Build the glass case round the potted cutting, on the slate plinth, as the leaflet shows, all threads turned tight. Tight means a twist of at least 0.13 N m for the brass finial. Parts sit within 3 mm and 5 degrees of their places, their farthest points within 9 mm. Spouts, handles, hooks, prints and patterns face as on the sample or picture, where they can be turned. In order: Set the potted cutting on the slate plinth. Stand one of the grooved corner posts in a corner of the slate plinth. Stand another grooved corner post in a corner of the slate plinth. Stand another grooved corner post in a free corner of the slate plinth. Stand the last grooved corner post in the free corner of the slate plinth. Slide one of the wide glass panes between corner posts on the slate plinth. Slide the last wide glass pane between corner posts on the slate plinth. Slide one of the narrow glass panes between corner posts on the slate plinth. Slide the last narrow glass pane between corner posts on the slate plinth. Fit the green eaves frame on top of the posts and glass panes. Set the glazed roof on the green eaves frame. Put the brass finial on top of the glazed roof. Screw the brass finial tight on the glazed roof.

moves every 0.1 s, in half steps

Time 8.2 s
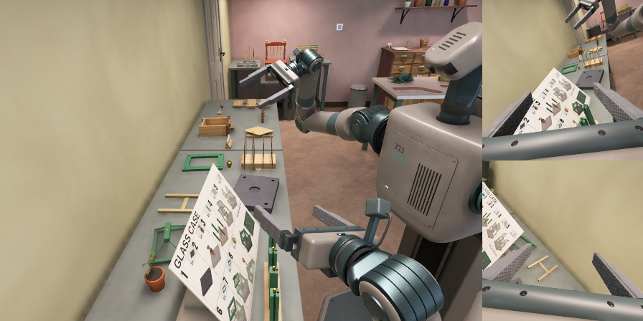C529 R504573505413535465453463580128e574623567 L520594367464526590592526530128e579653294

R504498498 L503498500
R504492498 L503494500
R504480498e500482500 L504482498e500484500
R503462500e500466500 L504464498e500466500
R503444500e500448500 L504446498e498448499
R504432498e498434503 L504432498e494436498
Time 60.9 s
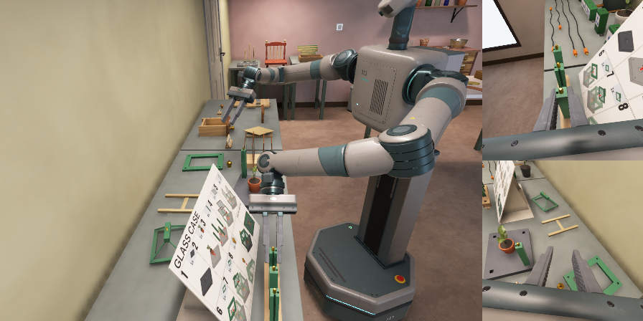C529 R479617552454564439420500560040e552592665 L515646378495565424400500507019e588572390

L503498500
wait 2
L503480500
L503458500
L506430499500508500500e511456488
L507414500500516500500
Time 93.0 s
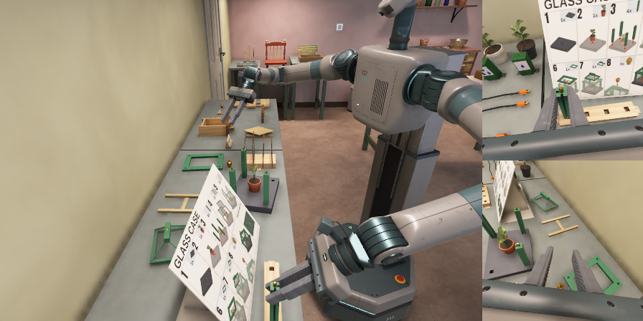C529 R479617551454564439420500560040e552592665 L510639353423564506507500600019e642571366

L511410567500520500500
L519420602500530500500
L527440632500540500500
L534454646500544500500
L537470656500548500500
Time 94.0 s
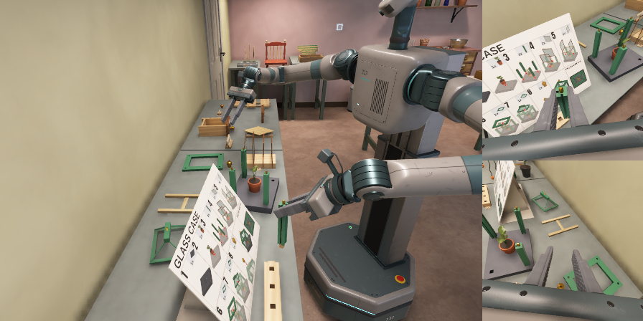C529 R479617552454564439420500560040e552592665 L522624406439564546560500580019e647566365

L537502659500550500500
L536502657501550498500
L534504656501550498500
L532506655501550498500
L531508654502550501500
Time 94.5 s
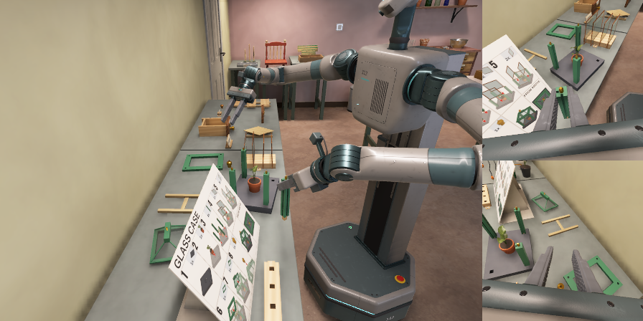C529 R479617552454564439420500560040e552592665 L528625438459565564584499554019e637568366

L526510653502548501500e408510523
L525510652502548501500
L520512651500548500500
L519514650500546500500
L516516651500546500500
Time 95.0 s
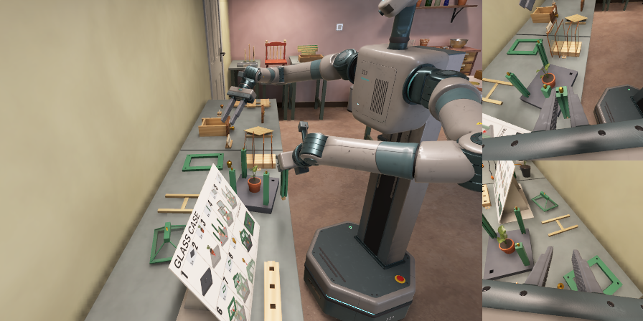C529 R479617552454564439420500560040e552592665 L533628469483564574597499523019e617570372

L510518649500544500500
L505518648500544500500e372522574
L502522646500542500500e371526585
L498522645502542501500e374526595
L494524640502540501500e376528606
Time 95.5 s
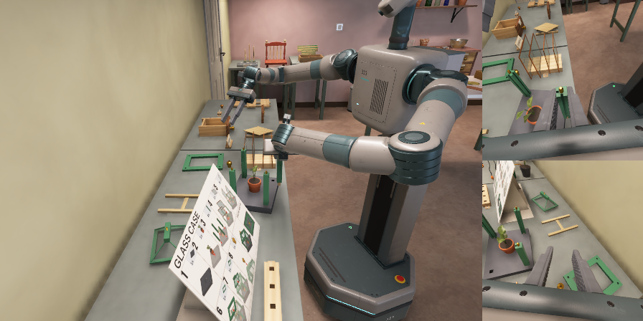C529 R479617552454564439420500560040e552592665 L533632496504564576600499495019e592575387

L488526631502536501500
L487526608499528502500
L489524581499520502500
L494514547500512500500
hold
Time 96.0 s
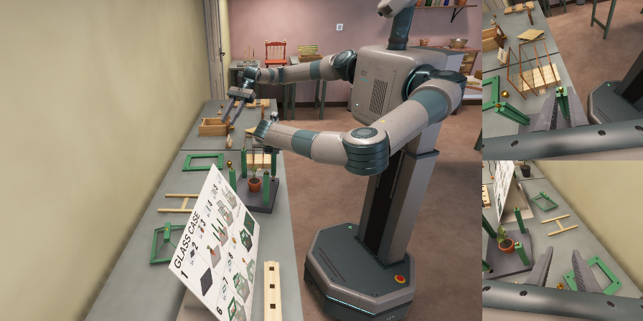C529 R479617552454564439420500560040e552592665 L530637518519564574597499475019e574580405

hold
hold
hold
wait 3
L503498495
hold
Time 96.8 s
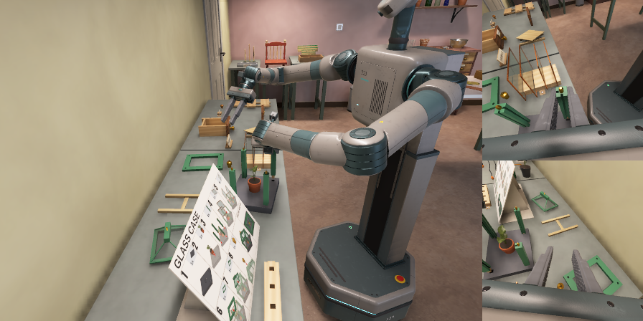C529 R479617552454564439420500560040e552592665 L530637518520564574597499475019e573581406

L503500495
hold
hold
L503508500500500503500
L504516498
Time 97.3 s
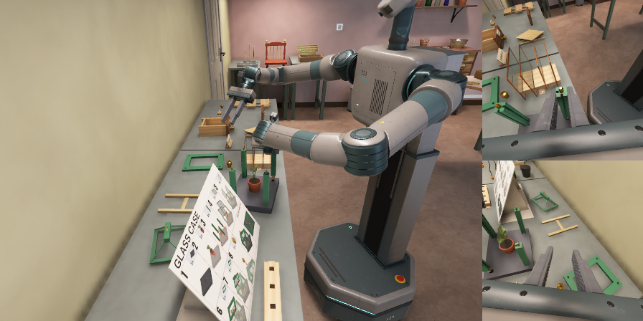C529 R479617552454564439420500560040e552592665 L530638518520564574597499475019e574581406

L504522498
L504520498
L501518498
L501516498
L503518500
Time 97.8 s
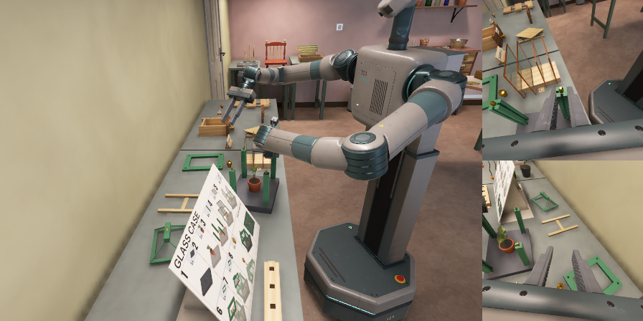C529 R479617552454564439420500560040e552592665 L530642518519564575597500475019e574584406

L503520500
hold
hold
hold
hold
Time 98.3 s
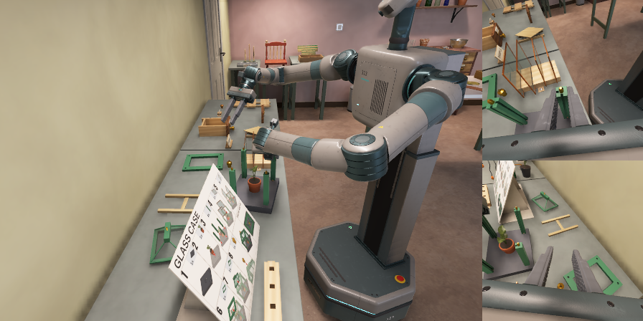C529 R479617552454564439420500560040e552593665 L530643518519564575597500475019e574585406

hold
L504514498
L504522498
L504528498
L504528498
L503522500
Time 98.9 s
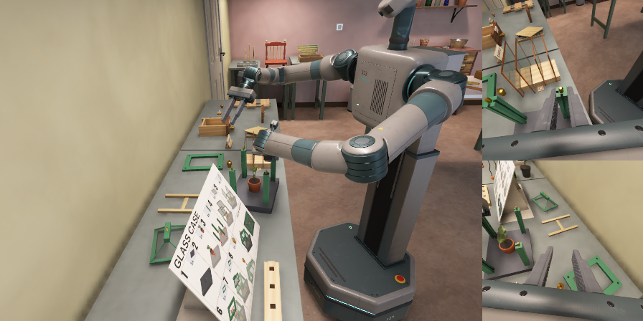C529 R479617552454564439420500560040e552593665 L530645518519563575597500475019e574586406

hold
L504514498
L504504498
hold
L506502499
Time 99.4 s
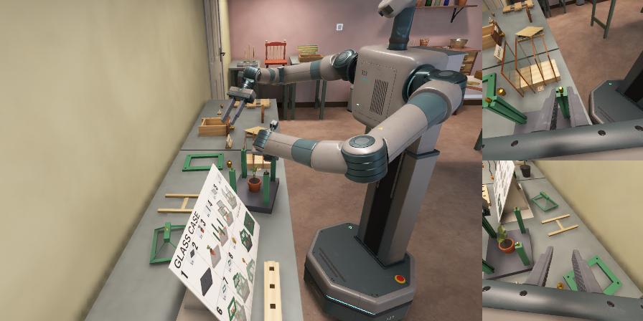C529 R479617552454564439420500560040e552593665 L530645518519564575597500475019e574586406

hold
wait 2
L504502498
L504506498
L504514498
L504522498
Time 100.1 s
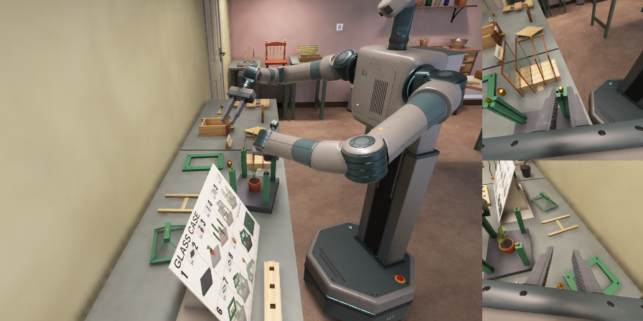C529 R479617552454564439420500560040e552592665 L530645518519564575597501475019e574586406

L504532498497500500500
L504536498
hold
L504532498
L504522498
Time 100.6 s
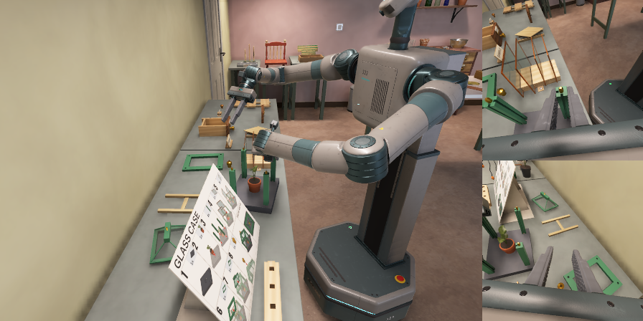C529 R480617552454564439420500560040e552593665 L530645518519563575597500475019e574587407

L504514498
L506504499e497488500
L506500499
L506498499
hold
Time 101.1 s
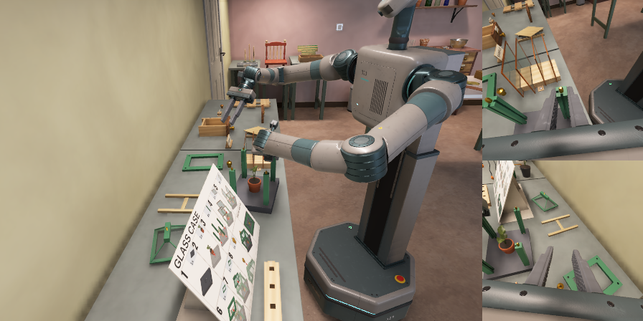C529 R479617552454564439420500560040e552592665 L530645518519564575597500475019e574586406

hold
hold
hold
L502506497
L502514497
L502524497
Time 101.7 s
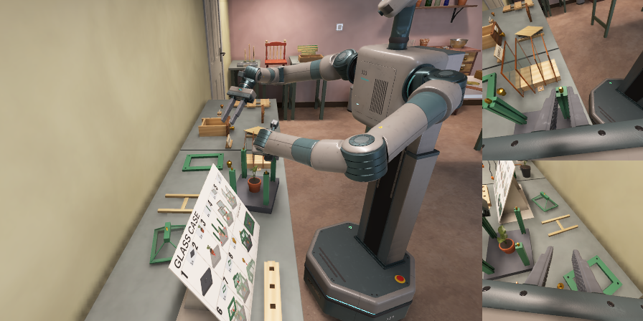C529 R479617552454564439420500560040e552592665 L530645518519564575597501475019e574585406

L502532497
L504540498
L504548498
L504550498
L504546498
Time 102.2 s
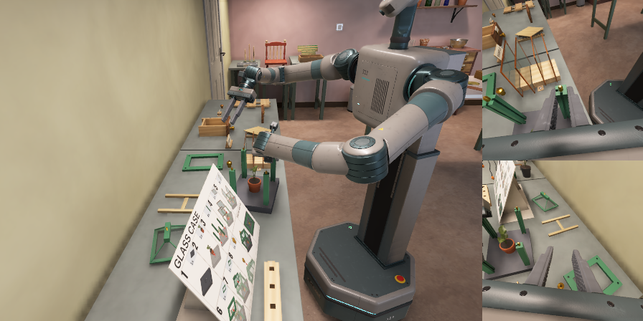C529 R480617552454564439420500560040e552592665 L530646518519563575597500475020e574587407

L504528498
L506512499
L506500499
L506490499
L504486498
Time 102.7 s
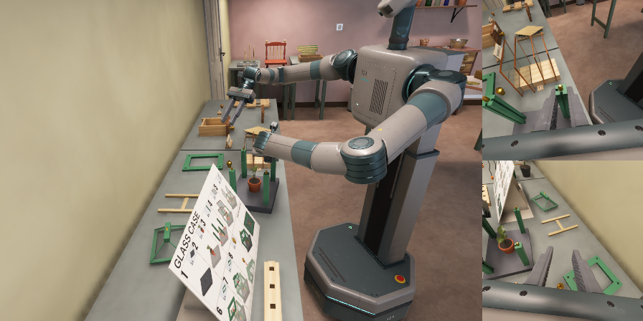C529 R479617552454564439420500560040e552593665 L530646518519564575597500475019e574587407

hold
hold
hold
hold
hold
L502496497499500502510
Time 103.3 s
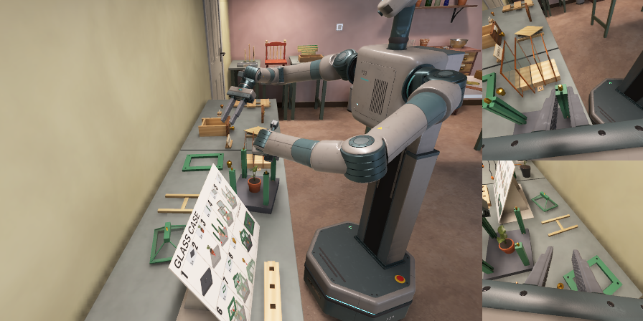C529 R479617552454564439420500560040e552592665 L530645518519564574597500475019e574586406

L502496497499500502508
hold
hold
L503492500
L502478497
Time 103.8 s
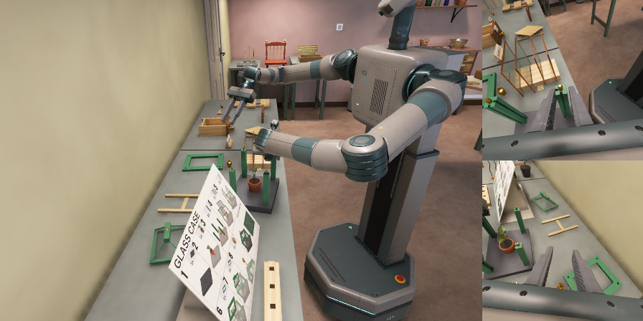C529 R479617552454564439420500560040e552592665 L530645518519564574597501475027e574585406

L502460494
L501450491
L501446491e500470493
L500446493e499468494
L502456494e496472499
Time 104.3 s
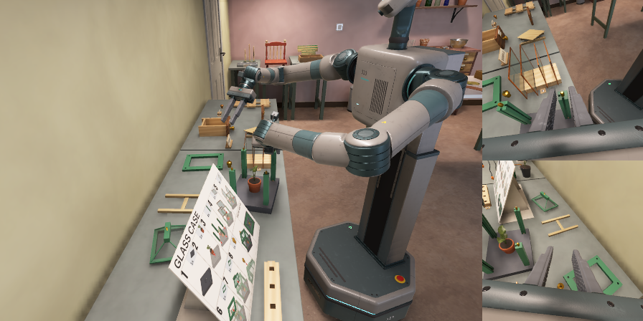C529 R479617552454564439420500560040e552592665 L530636516519565574597501475027e575580404

L502474497
hold
hold
L503498500500500500473
hold
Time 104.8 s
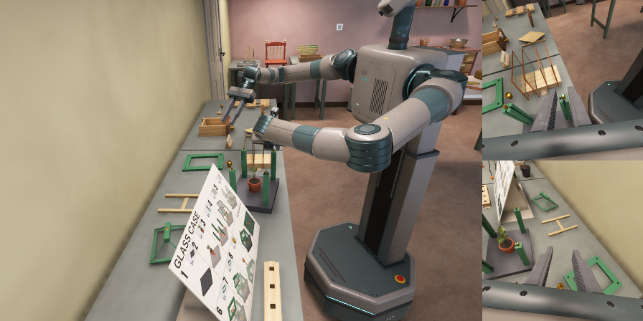C529 R479617552454564439420500560040e552592665 L530633516519565574597501475009e574577404

hold
hold
hold
hold
L504498498500500500540
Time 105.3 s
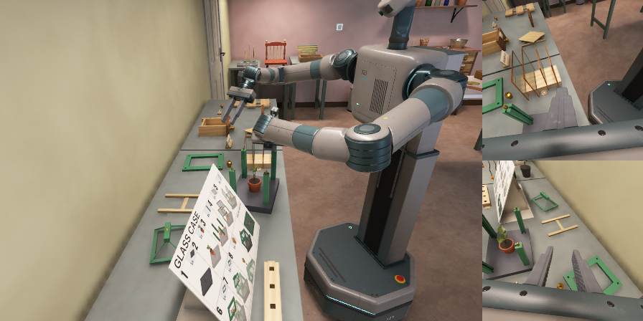C529 R479617552454564439420500560040e552592665 L530633516519565574597501475000e574577404

L504498498500500500540
L504498498500500500540
L501498498500500500512
hold
hold
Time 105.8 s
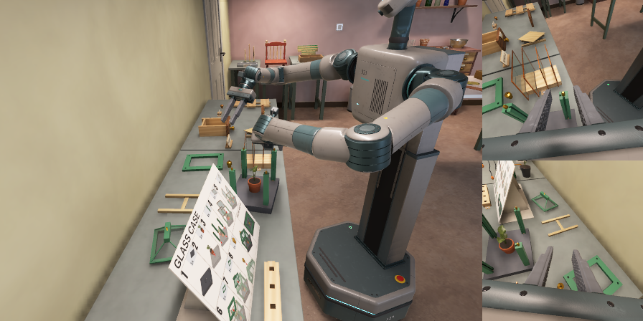C529 R479617552454564439420500560040e552592665 L529633516519565574597500475046e574577404

L503498500
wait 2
L507510510499500502500
L511524520495500504500
L512544521
L507554510
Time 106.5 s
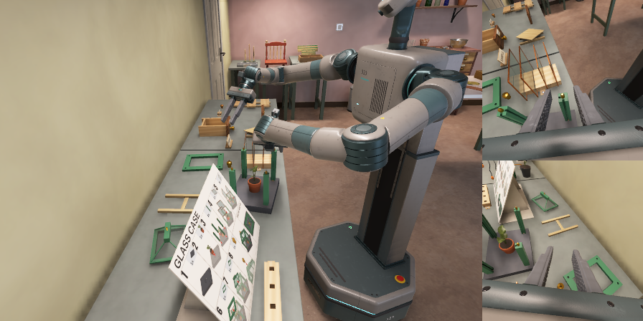C529 R479617552454564439420500560040e552592665 L531637519518567572597501475046e573578406

L504554501
L502544497
L502526497
hold
hold
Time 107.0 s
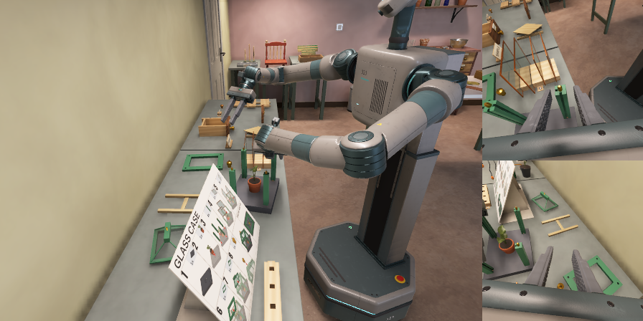C529 R479617552454564439420500560040e552592665 L531644519518567572597501475046e573583407

L503500500498500499460
L503498500498500499460
L501498498500500500463
hold
hold
